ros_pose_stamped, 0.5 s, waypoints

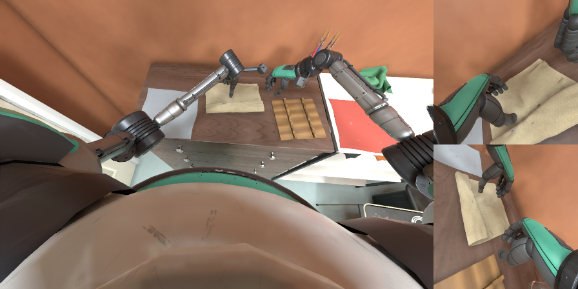R 566 -165 221, 1 -1 -100, 59 81 0, 21, tips 15 30 124, 21 65 125, 4 66 125, -12 66 121, -28 68 109. L 560 20 212, -3 0 -100, -99 -12 3, 59, tips 15 -10 125, 21 -84 125, 4 -84 125, -13 -84 121, -28 -86 109. Base. Head 9 66. Camera 72 9 720, 38 6 -92, 15 -99 0
right_pose: {position: {x: 0.5655, y: -0.1648, z: 0.2211}, orientation: {x: 0.309, y: 0.951, z: -0.001, w: 0.006}}
right_gripper: {position: 0.0207}
right_thumb: {thumb_x: 0.0154, thumb_y: 0.0299, thumb_z: 0.1237}
right_index: {index_x: 0.0211, index_y: 0.0653, index_z: 0.1251}
right_middle: {middle_x: 0.0042, middle_y: 0.0659, middle_z: 0.1251}
right_ring: {ring_x: -0.0124, ring_y: 0.0661, ring_z: 0.1213}
right_little: {little_x: -0.0280, little_y: 0.0684, little_z: 0.1092}
left_pose: {position: {x: 0.5600, y: 0.0204, z: 0.2121}, orientation: {x: 0.750, y: -0.661, z: -0.011, w: 0.011}}
left_gripper: {position: 0.0589}
left_thumb: {thumb_x: 0.0151, thumb_y: -0.0098, thumb_z: 0.1245}
left_index: {index_x: 0.0208, index_y: -0.0838, index_z: 0.1253}
left_middle: {middle_x: 0.0036, middle_y: -0.0837, middle_z: 0.1254}
left_ring: {ring_x: -0.0126, ring_y: -0.0842, ring_z: 0.1214}
left_little: {little_x: -0.0277, little_y: -0.0859, little_z: 0.1094}
base: {forward: 0.0000, left: 0.0000, turn_left: 0.000}
head: {pan: 0.150, tilt: 1.148}

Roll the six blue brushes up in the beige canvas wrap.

right_pose: {position: {x: 0.5138, y: -0.1386, z: 0.2125}, orientation: {x: 0.575, y: 0.818, z: -0.002, w: -0.002}}
right_gripper: {position: 0.0221}
right_thumb: {thumb_x: 0.0155, thumb_y: 0.0281, thumb_z: 0.1237}
right_index: {index_x: 0.0211, index_y: 0.0647, index_z: 0.1252}
right_middle: {middle_x: 0.0041, middle_y: 0.0648, middle_z: 0.1248}
right_ring: {ring_x: -0.0124, ring_y: 0.0667, ring_z: 0.1213}
right_little: {little_x: -0.0280, little_y: 0.0682, little_z: 0.1092}
left_pose: {position: {x: 0.4791, y: 0.0942, z: 0.2111}, orientation: {x: 0.766, y: -0.642, z: -0.002, w: 0.003}}
left_gripper: {position: 0.0591}
left_thumb: {thumb_x: 0.0149, thumb_y: -0.0094, thumb_z: 0.1240}
left_index: {index_x: 0.0208, index_y: -0.0831, index_z: 0.1256}
left_middle: {middle_x: 0.0036, middle_y: -0.0838, middle_z: 0.1254}
left_ring: {ring_x: -0.0126, ring_y: -0.0844, ring_z: 0.1214}
left_little: {little_x: -0.0276, little_y: -0.0859, little_z: 0.1094}
base: {forward: 0.0000, left: 0.0002, turn_left: 0.000}
head: {pan: 0.147, tilt: 1.147}
